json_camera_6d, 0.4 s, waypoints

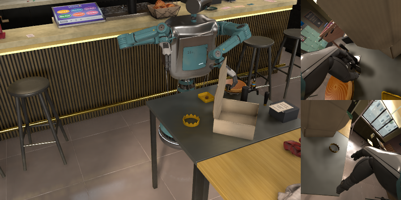R 106 -221 1818, 3 86 50, 6 50 -86, 96, tips 15 -12 123, 21 106 124, 4 106 125. L 504 -93 1883, 3 87 50, -92 -17 35, 27, tips 15 -25 124, 24 -67 125, 5 -67 125. Base. Camera 997, -3 -86 -50
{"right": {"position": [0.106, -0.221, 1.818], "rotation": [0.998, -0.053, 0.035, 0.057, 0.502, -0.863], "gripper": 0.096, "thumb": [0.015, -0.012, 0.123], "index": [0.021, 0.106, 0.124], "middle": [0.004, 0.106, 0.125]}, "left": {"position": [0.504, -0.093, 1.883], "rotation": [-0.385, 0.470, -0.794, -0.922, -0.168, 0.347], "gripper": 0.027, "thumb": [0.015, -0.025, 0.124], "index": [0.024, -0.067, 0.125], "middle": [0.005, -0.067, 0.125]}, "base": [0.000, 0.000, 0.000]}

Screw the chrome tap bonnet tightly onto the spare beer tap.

{"right": {"position": [0.106, -0.221, 1.818], "rotation": [0.998, -0.053, 0.035, 0.057, 0.502, -0.863], "gripper": 0.096, "thumb": [0.015, -0.012, 0.123], "index": [0.021, 0.106, 0.124], "middle": [0.004, 0.106, 0.125]}, "left": {"position": [0.539, -0.182, 1.870], "rotation": [-0.249, 0.493, -0.834, -0.968, -0.103, 0.229], "gripper": 0.012, "thumb": [0.017, -0.045, 0.118], "index": [0.022, -0.055, 0.122], "middle": [0.005, -0.057, 0.121]}, "base": [0.000, 0.000, 0.000]}
